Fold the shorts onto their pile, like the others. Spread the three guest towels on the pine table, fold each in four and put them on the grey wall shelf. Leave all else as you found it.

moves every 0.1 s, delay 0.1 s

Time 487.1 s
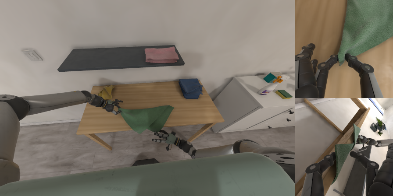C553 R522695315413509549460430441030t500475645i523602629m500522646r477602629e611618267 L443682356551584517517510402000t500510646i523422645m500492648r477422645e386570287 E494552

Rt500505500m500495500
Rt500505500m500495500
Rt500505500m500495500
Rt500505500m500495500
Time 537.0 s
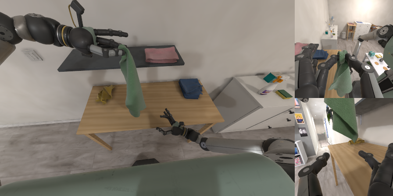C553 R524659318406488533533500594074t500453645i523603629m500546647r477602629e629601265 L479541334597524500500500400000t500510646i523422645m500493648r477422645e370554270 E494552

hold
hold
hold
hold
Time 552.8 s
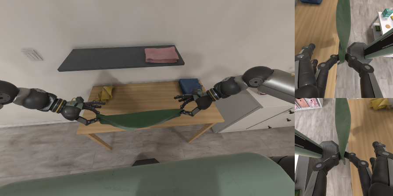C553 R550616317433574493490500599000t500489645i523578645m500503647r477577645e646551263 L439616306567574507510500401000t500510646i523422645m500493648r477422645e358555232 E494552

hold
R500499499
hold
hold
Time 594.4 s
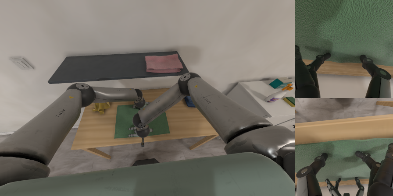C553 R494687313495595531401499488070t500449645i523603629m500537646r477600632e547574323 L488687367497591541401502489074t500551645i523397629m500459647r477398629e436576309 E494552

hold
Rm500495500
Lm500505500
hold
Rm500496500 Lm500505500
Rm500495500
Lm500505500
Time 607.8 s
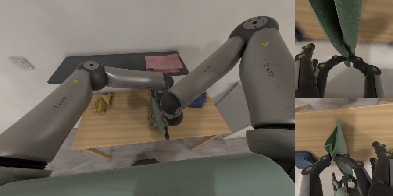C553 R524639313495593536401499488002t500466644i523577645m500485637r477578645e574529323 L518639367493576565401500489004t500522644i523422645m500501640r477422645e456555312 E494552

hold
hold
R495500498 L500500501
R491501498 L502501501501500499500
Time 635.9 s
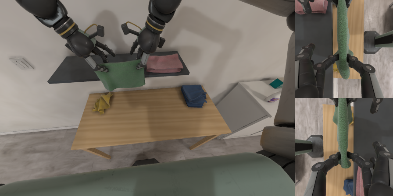C553 R492562342461592505481486597004t500488644i523578645m500510646r477578645e589509311 L458563338538592514504513401004t500510644i523422645m500488645r477412641e384508270 E494552

hold
hold
hold
hold
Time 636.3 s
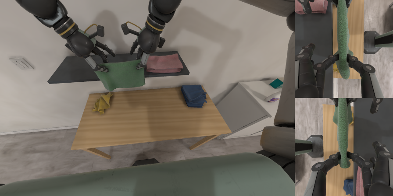C553 R492562342460592505481486597004t500488644i523578645m500510646r477578645e589509311 L458563338538592514504513401004t500510644i523422645m500488645r477412641e384508270 E494552

hold
hold
hold
hold
hold
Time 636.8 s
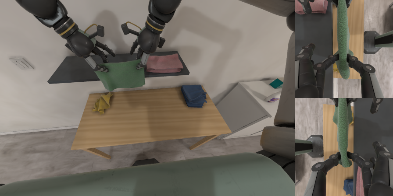C553 R492562342461592505481486597004t500488644i523578645m500510646r477578645e589509311 L458563338538592514504513401004t500510644i523422645m500488645r477412641e384508270 E494552

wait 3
R498499501 L497499501
R494499505 L493499505501499500500
R490500509501501500500 L489499509
R487500513502502500500 L487499512502498500500
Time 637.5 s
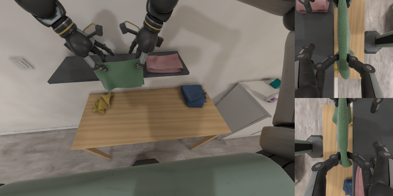C553 R490562344460592505481486597004t500488644i523578645m500510646r477578645e587509311 L457562340538592514504514401004t500510644i523422645m500488645r477412641e383508270 E494552

R489499517502503501500 L488499516502497501500
R492499519502503501500 L491500519502497501500
R496502521503503501500 L496502522502498500500
R499504523503503501500 L498504523503497500500
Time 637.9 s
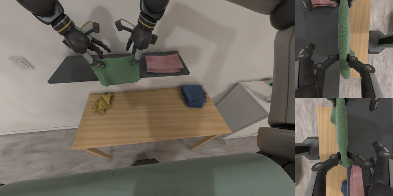C553 R485563352460591509485484598004t500488644i523578645m500510646r477578645e582508313 L451563348537591518508516402004t500510644i523422645m500488645r477412641e385508271 E494552

R500506524503504500500 L499506523503497500500e508500510
R499508524503504500500 L499507523503497500500
R499509522503503501500e492504504 L498508523504497500500t500476486
R499509521503503501500 L498510522504497501500
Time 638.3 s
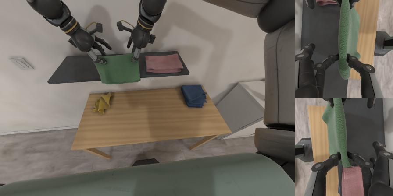C553 R484566363460591515490480597004t500488644i523578645m500510646r477578645e577510315 L450566359536590523512520403004t500510644i523422645m500488645r477412641e387509275 E494552

R499510522504503501500 L498510521503497500500
R499511521504503501500 L499510521503497500500
R499512520504504501500 L499512521504497500500
R500512521504504500500 L498512521504496500500
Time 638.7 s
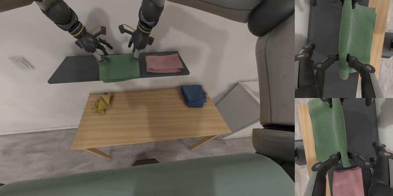C553 R483571372460589520493476597004t500489644i523578645m500510646r477578645e575513317 L449571368535590528516524404004t500510644i523422645m500488646r477412641e390512280 E494552

R499513521504504500500 L499512520504496501500
R499512520504504501500 L498512520505496501500
R500513520504504501500 L499512520505496500500e505506508
R500512520505504501500 L499512519505496500500
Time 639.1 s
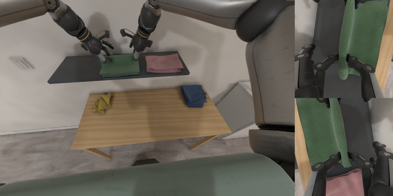C553 R481577383461588527500470595004t500489644i523578645m500510646r477578645e571517319 L448577379532588536521531407004t500510644i523422645m500488646r477412641e392515284 E494552

R499510517506504501500 L499510517505496501500m500535478
R499509515506503501500m500465477e495506503 L499509515505497501500
R500506511505502500500 L499506511505498500500
R501503507504502500500 L499504507504498500500
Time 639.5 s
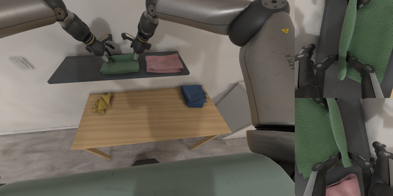C553 R480582391461585536504463593003t500489644i523578645m500510646r477578645e569520320 L447582387530585543525537411004t500509644i523422645m500488646r477412641e393518287 E494552

R501501503
hold
Lt500477487
L500500499
Rt500522488m500465478 Lm500535478r500498499
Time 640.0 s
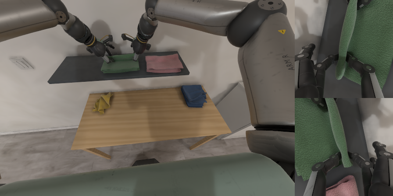C553 R480583393462584538505461592003t500489643i523578645m500511646r477578645e569521321 L447583389529584546526539412004t500509644i523422645m500488646r477412641e393519287 E494552

Rt500513493i500507497m500476486r500506497 Lt500487493i500493497m500524487r500496497
Rt500494500i500514492m500500497r500514492 Lt500507499i500486492m500502497r500489492
Rt500481501i500520487m500517500r500523485 Lt500520501i500479487m500485500r500491493
Rt500479501i500516489m500520500 Lt500523501m500482500r500492494
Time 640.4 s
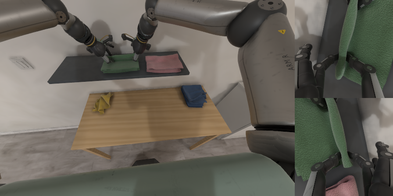C553 R480583393462584538505461592009t500487643i523586641m500513646r477586641e569521321 L447583389529584546526539412009t500512643i523414641m500486646r477406637e393519287 E494552

Rt500479501m500520500r500513490 Lt500522501i500489492m500481501r500493494
Rt500482501i500505496m500509501 Lt500519501i500494495m500491501
Rt500485501i500504497m500502501 Lt500516501m500498501
Rt500488501 L502501498t500514501r500498498
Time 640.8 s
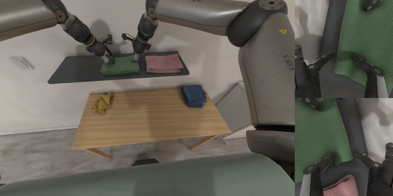C553 R481582394462584539506460592045t500469644i523599631m500532646r477602629e569520321 L446582390529584546527540412044t500530644i523399631m500468647r477399631e392519287 E494552

R500501498t500490501i500503498m500498500 L502501499m500502500
R500500499501500500500 L502500499501500501500
R500498500502500500500 L501499499502500501500t500508502r500497497
R500496500503501500500t500494502 L501497500503499500500
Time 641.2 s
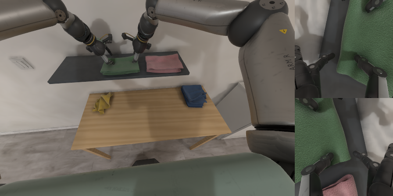C553 R481582394462584539506460591048t500465644i523603629m500531647r477603629e569520321 L446581390528583547527540413048t500535644i523398630m500470647r477400631e393519287 E494552

R500495500504501500500t500496502 L501495501504499500500t500505502
R500493501504501501500t500498501 L501493501504499501500t500503501
R500492502504502501500t500501501 L501493502504499501500t500500501
R501493502504502501500t500503500 L502493502503499500500t500498501
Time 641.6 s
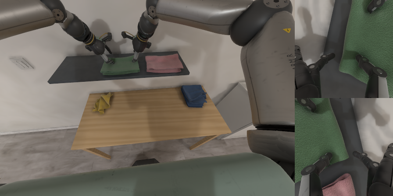C553 R481579395462581544508455589052t500461646i523603629m500530647r477603629e570520320 L446579391527581552528545415052t500540646i523398630m500470647r477399631e392519286 E494552

R500495501t500504500 L501494501503499500500t500496500
R501496500502500500500t500505500 Lt500495500
R501497499t500505499 L501497499t500494499
Lt500495499
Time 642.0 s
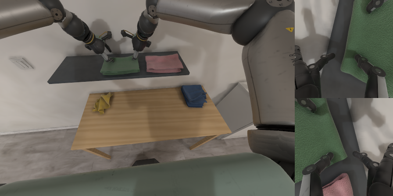C553 R481578396462579548509452587048t500465646i523603629m500530647r477603629e571519320 L446578392526580555529548417049t500536646i523398630m500470647r477399631e391519285 E494552

Rt500503499
hold
R501498498 L500498498
R501492497499500500500 L500493497499500500500
R502485494497499500500 L500485494498501500500
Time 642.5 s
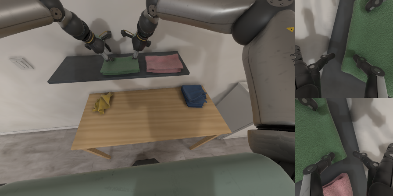C553 R481577396462580547509452587045t500468645i523603629m500530647r477603629e571519320 L446577392526580554529547417045t500532645i523398630m500470647r477399631e391518285 E494552

R503477491496498500500 L500477490496502500500
R505475487495498499500 L500475486494502499500
R507481481494497499500e500487494 L502480481494503499500e505487496
R509490476494496499500 L502490476494504500500
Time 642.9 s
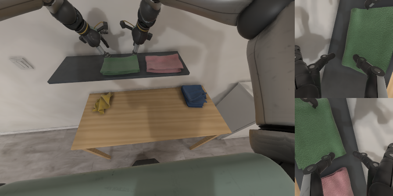C553 R482568391462583541506458591044t500468645i523603629m500530647r477603629e570515318 L445568387529583548527541413045t500532645i523398630m500470647r477399631e392514284 E494552

R512495471494495499500 L503496470494504500500
R514497466494495499500 L504498466494505500500
R515498463494495499500 L505498462494505500500
R516498460494495500500e523498493 L505497458494505500500e489497486
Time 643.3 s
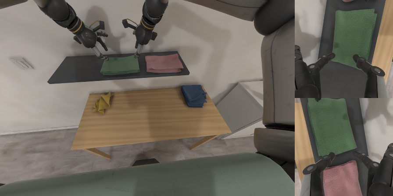C553 R487566378461587531499466594044t500468645i523603629m500530647r477603629e577512315 L447566374532586539521534408045t500532645i523398630m500470647r477399631e389512279 E494552

R518499458494495500500e524498492 L505498456494505500500e489497485
R519498457494495499500e523500492 L505498457494505500500e490499486
R518498459494495499500e521501493 L504498459494505500500e490500488
R518500462493495499500e520501493 L504499460494505499500e491501488
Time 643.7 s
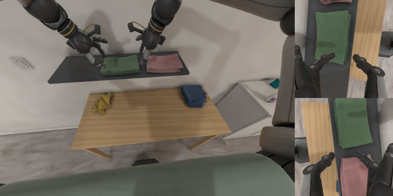C553 R495565360459589521492474596044t500468645i523603629m500530647r477603629e589511312 L449566355535589529514526404045t500532645i523398630m500470647r477399631e383511272 E494552

R518501466494495499500 L504501464494505499500
R518503468494496499500 L503503466494504500500
R519508468494497500500 L502508466494503499500
R520515467495497500500 L502514466495503499500
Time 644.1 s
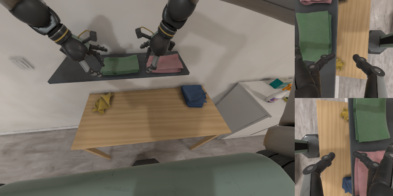C553 R503567346460591510486482597044t500468645i523603629m500530647r477603629e599512308 L450567340537591520508518402045t500532645i523398630m500470647r477399631e379512266 E494552

R521521467495496500500 L500521466495504499500
R520525470495496500500e523515492 L500525468495503499500e488512490
R519529474495497500500 L500529471495503499500
R519531478495497500500 L500530476495503499500
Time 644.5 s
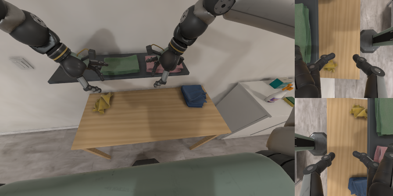C553 R511575334459591503481488597044t500468645i523603629m500530647r477603629e610519305 L450575327539591512504512401045t500532645i523398630m500470647r477399631e373518261 E494552

R517531485496498500500 L500531483496503499500
R515531491496499500500 L500531490497502499500
R513533495 L500532494
R512535497500501500500 L500534495500499500500
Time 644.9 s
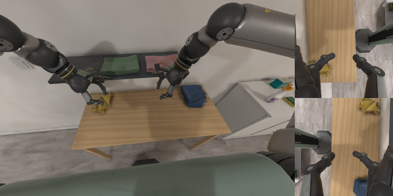C553 R519591327459591496478495597044t500468645i523603629m500530647r477603629e618528303 L450591319541591505500505400045t500532645i523398630m500470647r477399631e369525260 E494552

R511537498501502500500e509516497 L501536496501498500500e497513501
R510538497501502500500 L501537496501498500500e498512503
R509539497501502500500 L500539497501497500500e499515505
R508540498501502500500 L500540498
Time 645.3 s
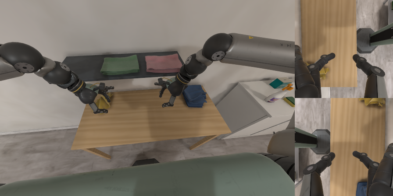C553 R523608327459591497480494598044t500468645i523603629m500530647r477603629e622535301 L450608318540591507503506400045t500532645i523398630m500470647r477399631e368531261 E494552

R507539500502503500500 L501539499502497500500
R506537501503504500500 L501537500504496501500
R505536503505505500500 L502537503507494502500
R504535506507506500500 L503537508510493503500e504515510
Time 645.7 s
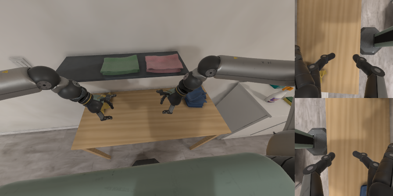C553 R526625327459591502485491599044t500468645i523603629m500530647r477603629e624544300 L451625319539591512508510401045t500532645i523398630m500470647r477399631e367538263 E494552

R504534509508507500500 L503537512510493503500e505513513
R503533512508507499500 L503536516510493503500
R501530513508506499500 L503534517511492503500
R500526512508506500500 L502531517511493503500
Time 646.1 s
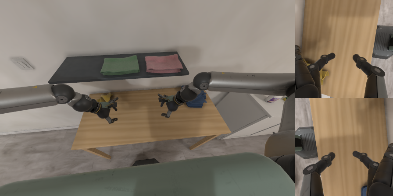C553 R527641333460590516495480598044t500468645i523603629m500530647r477603629e624553300 L451643325532590529518524405045t500532645i523398630m500470647r477399631e369546268 E494552

R500522510510506500500e497514501 L500527516513494503500
R499519509511505499500e497512503 L500524514514494503500
R499515507510503499500e498511502 L500519511513495503500
R499511506508503499500 L499515511512496503500
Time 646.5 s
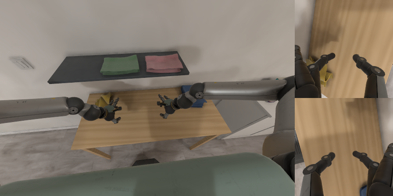C553 R527650338463587532502466594044t500468645i523603629m500530647r477603629e623558301 L451654332524585548525542413045t500532645i523398630m500470647r477399631e371555272 E494552

R500507504506503499500 L499511509509497502500
R500504503504502500500 L500506505506498501500
L500502502504499501500
R500500499501500500500
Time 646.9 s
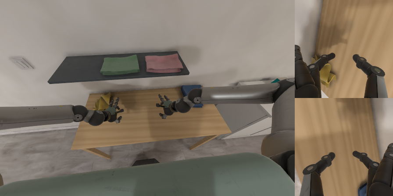C553 R527654340465585539505460591044t500468645i523603629m500530647r477603629e623562301 L451658336519579558527552419045t500532645i523398630m500470647r477399631e372561272 E494552

R500499499
hold
hold
hold
B500503500
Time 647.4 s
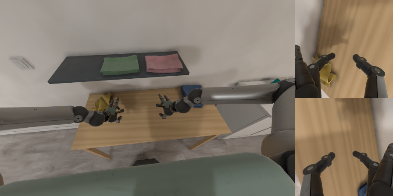C553 R527654340465585540505459591044t500468645i523603629m500530647r477603629e623562301 L451658336519579559527553420045t500532645i523398630m500470647r477399631e372562272 E494552

B500512500
B500524499
B500537499
B500548499
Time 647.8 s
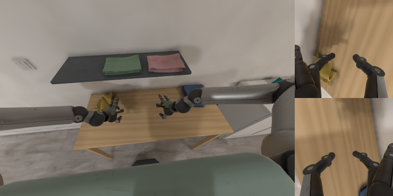C553 R525654340464584540505459591044t500468645i523603629m500530647r477603629e622562301 L450658336518579559526553420045t500532645i523398630m500470647r477399631e371562272 E494552

B500556499
B500560499
B500562499
B500561499
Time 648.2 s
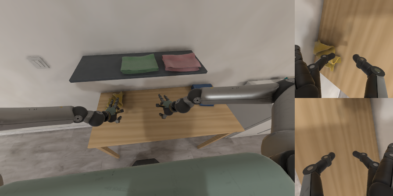C553 R527653340465585540505459591044t500468645i523603629m500530647r477603629e626562302 L451659336519579559527553420045t500532645i523398630m500470647r477399631e376562273 E494552

B500559499
B500551499
B500543499
B500533500
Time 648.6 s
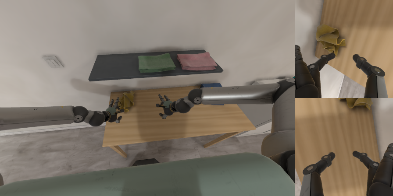C553 R527653340465585540505459591044t500468645i523603629m500530647r477603629e626562302 L452659336519579559527553420045t500532645i523398630m500470647r477399631e376562273 E494552

B500521500
hold
hold
hold
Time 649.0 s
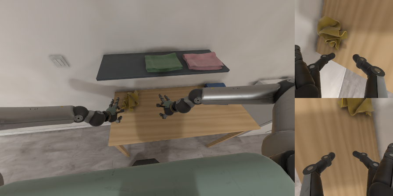C553 R528653340465585540505459591044t500468645i523603629m500530647r477603629e625562301 L452659337519579559527553420045t500532645i523398630m500470647r477399631e374562273 E494552

hold
hold
hold
hold
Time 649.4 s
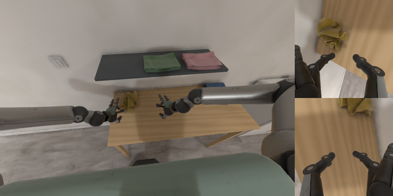C553 R526654340465585540505459591044t500468645i523603629m500530647r477603629e622562301 L451658336519579559527553420045t500532645i523398630m500470647r477399631e372562272 E494552

hold
hold
L501499499501502502500
L502500499501504504500
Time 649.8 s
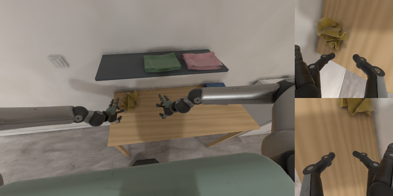C553 R526653340465585540505459591044t500468645i523603629m500530647r477603629e622562301 L451658336519579559526554420045t500532645i523398630m500470647r477399631e372562272 E494552

L503500499501506505500
L503501500502508507500
L504501500503510510500
L505502500503511511500
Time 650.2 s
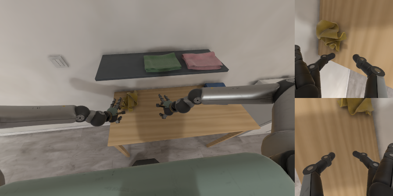C553 R527653340465585540505459591044t500468645i523603629m500530647r477603629e623562301 L452659336518579559515557419045t500532645i523398630m500470647r477399631e373561275 E494552

L505502500503511511500
L505503500502512511500e506506507
L506503500502512511500
L505504500503511510500
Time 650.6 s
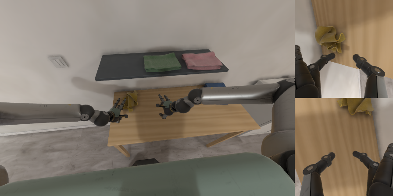C553 R526654340465585540505459591044t500468645i523603629m500530647r477603629e622562301 L454660337514580559488560421045t500532645i523398630m500470647r477399631e376562279 E494552

L505504500503512510500
L505505500503512511500
L506504501503511511500
L506505500503511511500
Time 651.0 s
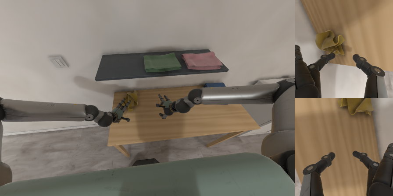C553 R527654340465585540505459591044t500468645i523603629m500530647r477603629e623562301 L457663338512579560464559428045t500532645i523398630m500470647r477399631e380563283 E494552

L506505500503512511500e508507507
L506505500502512511500e508507507
L506505501503511511500
L506505502503511511500
